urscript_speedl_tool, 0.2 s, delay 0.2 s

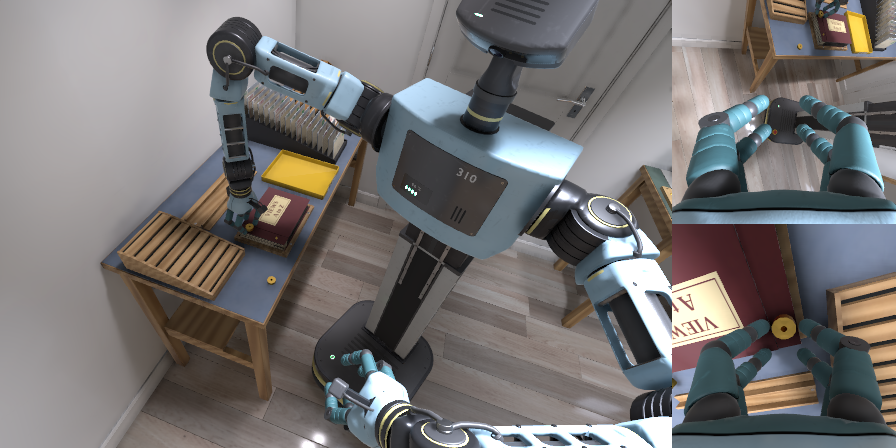R -197 804 712, 0 100 0, -54 0 -84, 30, tips 19 -23 131, 19 23 131, -19 23 131, -19 -23 131. L 78 555 178, -31 74 59, 49 -41 77, 31, tips 19 24 131, 19 -23 131, -19 -23 131, -19 23 131. Base. Camera 1667, 8 73 67, 99 -11 0

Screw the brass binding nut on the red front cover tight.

speedl(in_tool([-0.003, -0.004, 0.004, 0.00, 0.01, 0.12]), a=5) # right
rq_move(215) # right
set_thumb([0.000, 0.013, 0.000]) # right
set_index([0.000, -0.014, 0.000]) # right
set_middle([0.000, -0.011, 0.000]) # right
set_ring([0.000, 0.011, 0.000]) # right
speedl(in_tool([0.000, 0.000, 0.000, 0.00, 0.00, 0.00]), a=5) # left
rq_move(185) # left
set_thumb([0.000, 0.000, 0.000]) # left
set_index([0.000, 0.000, 0.000]) # left
set_middle([0.000, 0.000, 0.000]) # left
set_ring([0.000, 0.000, 0.000]) # left
set_base([0.000, 0.000, 0.00])
